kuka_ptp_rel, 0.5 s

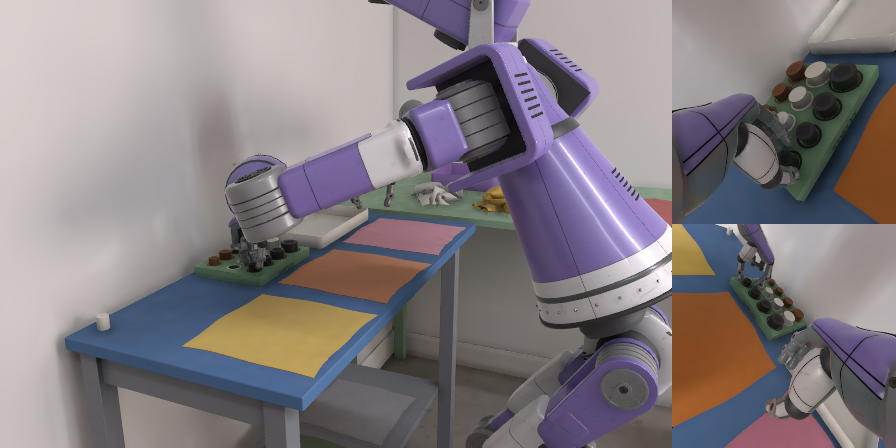R joints 66 76 -45 130 66 -57 20, 433 -222 123, 0 0 -100, 84 54 0, 50, tips 15 14 124, 23 79 125, 6 79 125, -10 40 66. L joints 93 36 -80 97 46 -58 42, 572 62 44, 0 0 -100, -91 42 0, 29, tips 15 -25 124, 23 -68 125, 6 -69 125, -10 -40 66. Torso joints 411. Base. Camera -226 1071 484, 49 -83 -27, -86 -50 -2

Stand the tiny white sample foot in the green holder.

R: PTP_REL {A1 0.03, A2 -0.06, A3 0.00, A4 0.00, A5 -0.03, A6 -0.07, A7 0.02}
R: GRIP(49.8)
L: PTP_REL {A1 3.08, A2 3.81, A3 2.73, A4 1.47, A5 6.18, A6 -1.97, A7 -4.73}
L: GRIP(35.2)
